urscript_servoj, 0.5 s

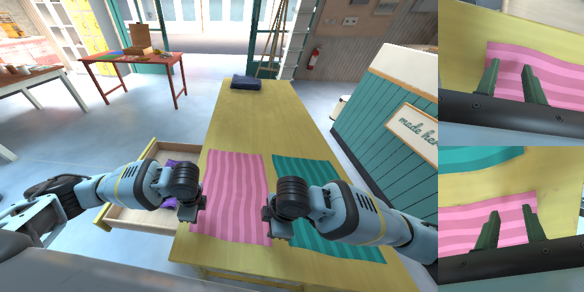R joints 78 37 -78 123 63 -96 -10, 364 -128 847, 1 1 -100, -100 -2 -1, 34. L joints 77 36 -76 122 62 -97 -8, 367 125 848, 1 -1 -100, 100 3 1, 34. Torso joints 449. Base. Head 9 43. Camera 171 12 1368, 72 11 -68, 15 -99 0
servoj([1.3613, 0.6456, -1.3567, 2.1442, 1.0912, -1.6791, -0.1738]) # right
rq_move(175) # right
servoj([1.3355, 0.6303, -1.3205, 2.1308, 1.0811, -1.6994, -0.1418]) # left
rq_move(176) # left
set_torso([0.449])
set_base([0.000, 0.000, 0.0000])
set_head([0.1486, 0.7490])

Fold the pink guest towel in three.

servoj([1.3131, 0.6666, -1.3877, 2.1931, 1.0416, -1.6643, -0.1395]) # right
servoj([1.2875, 0.6382, -1.3543, 2.1786, 1.0269, -1.6872, -0.0976]) # left
set_base([0.000, 0.000, 0.0001])
